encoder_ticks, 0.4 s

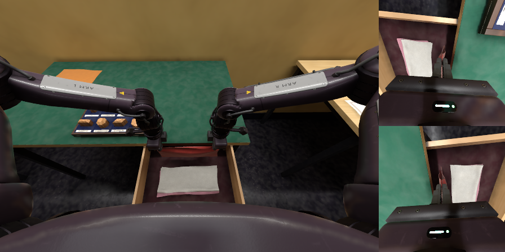R joints 105 29 -125 112 -60 3 79, 413 -119 822, 0 0 -100, -100 -1 0, 3. L joints 105 33 -125 114 -61 1 78, 408 139 821, 0 0 -100, 100 1 0, 3. Torso joints 688. Base. Head 0 54. Camera 129 0 1388, 58 0 -82, 0 -100 0
3247,2376,627,3321,1365,2078,2946,3,3242,2427,628,3342,1355,2061,2931,3,688,0,0,2048,2049,2668

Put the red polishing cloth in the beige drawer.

3209,2372,612,3329,1386,2030,2954,4,3195,2430,625,3348,1368,2010,2932,5,688,0,0,2048,2047,2668
